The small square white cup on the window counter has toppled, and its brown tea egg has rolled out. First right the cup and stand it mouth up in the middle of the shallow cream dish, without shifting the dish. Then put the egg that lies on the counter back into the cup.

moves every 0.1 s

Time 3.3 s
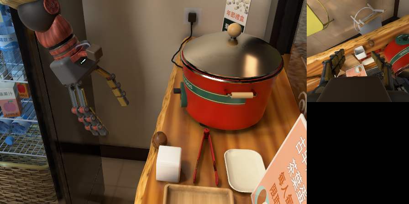C535 R478620409548587494542483589092e377481387

R545519489483474487500
R538520492485480489500
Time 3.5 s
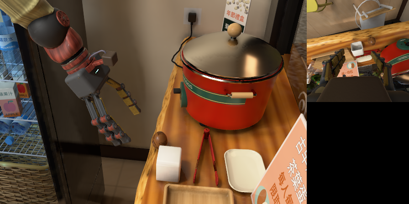C535 R487625406556583493524492597092e380489386

R528521495489486492500
R518518497493491495500
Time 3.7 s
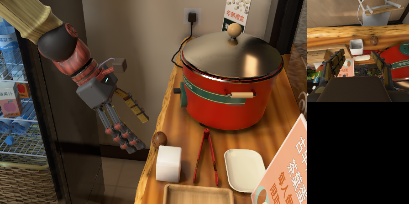C535 R493630406560580492515498599092e383497386

R511511498496495496500
R506504499
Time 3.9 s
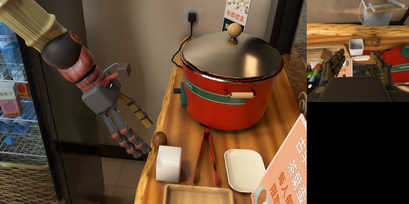C535 R495632405562578492512500599092e384501386

R501500499
R499498499500500499500
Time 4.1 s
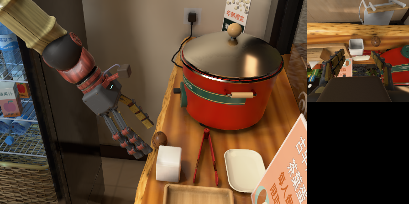C535 R495632405562578492512500599092e384502386

hold
hold
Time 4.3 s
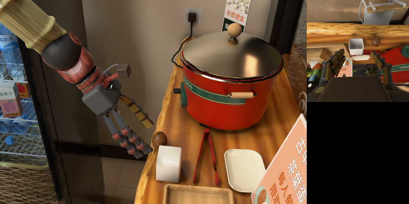C535 R495632405562578492512500599092e384503386

R502504497
R508513494500501500500
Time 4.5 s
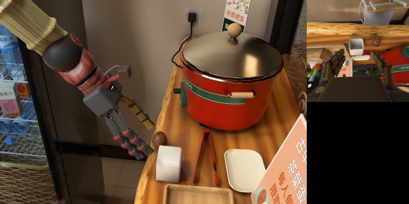C535 R496633405562578492512500599092e384503386

R514521492500502500500
R518524493
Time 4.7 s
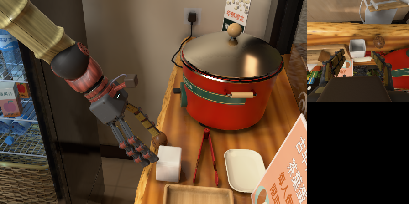C535 R500639403562578491514500599092e387508386

R518524494
R516520496501500499467
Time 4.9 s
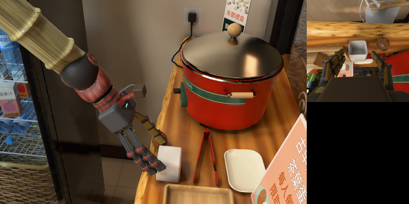C535 R504644402562578491514500599092e391513386

R511513497
R506508498
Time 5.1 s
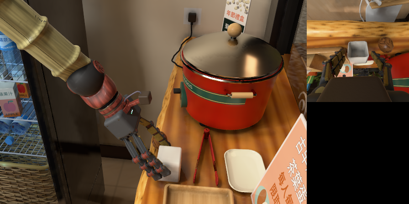C535 R507647402562578491514500599091e393518386

R503503498
hold
